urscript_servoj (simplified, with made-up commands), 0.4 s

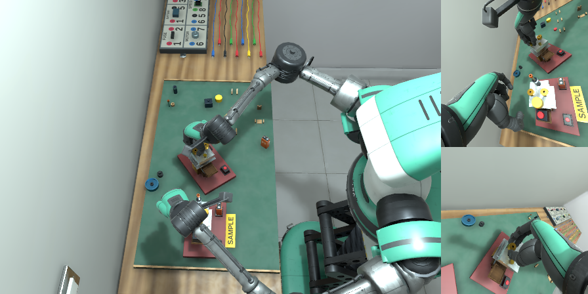R joints 112 34 -95 93 65 -101 104, 584 -161 146, 1 1 -100, 66 -75 0, 11, tips 14 33 124, 24 59 125, 6 59 124, -10 42 56, -22 42 51. L joints 88 29 -54 77 84 -81 -18, 605 75 183, 0 0 -100, -50 87 0, 38, tips 15 -10 114, 15 -83 115, 6 -43 74, -10 -41 66, -22 -39 60. Torso joints 217. Base. Camera 488 522 1157, 2 -57 -82, -100 -2 0
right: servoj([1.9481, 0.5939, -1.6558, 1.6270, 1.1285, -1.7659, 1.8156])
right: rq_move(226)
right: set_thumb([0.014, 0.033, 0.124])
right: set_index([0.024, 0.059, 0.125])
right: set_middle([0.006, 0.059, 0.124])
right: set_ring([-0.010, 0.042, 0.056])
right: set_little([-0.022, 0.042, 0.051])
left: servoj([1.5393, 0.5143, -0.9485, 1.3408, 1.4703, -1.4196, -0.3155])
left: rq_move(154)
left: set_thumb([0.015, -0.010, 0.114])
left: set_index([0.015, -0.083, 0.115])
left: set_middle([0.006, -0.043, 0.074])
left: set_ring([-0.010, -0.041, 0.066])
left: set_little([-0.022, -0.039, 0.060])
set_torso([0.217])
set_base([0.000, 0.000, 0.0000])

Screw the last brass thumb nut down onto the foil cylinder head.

right: servoj([1.9434, 0.5407, -1.6576, 1.5645, 1.1427, -1.8338, 1.8843])
right: rq_move(255)
right: set_thumb([0.018, 0.051, 0.118])
right: set_index([0.022, 0.048, 0.122])
right: set_middle([0.006, 0.052, 0.121])
left: servoj([1.5372, 0.5152, -0.9483, 1.3401, 1.4708, -1.4181, -0.3170])
left: set_index([0.015, -0.082, 0.115])
left: set_middle([0.006, -0.044, 0.074])
left: set_little([-0.021, -0.039, 0.060])
set_base([0.000, 0.000, 0.0003])
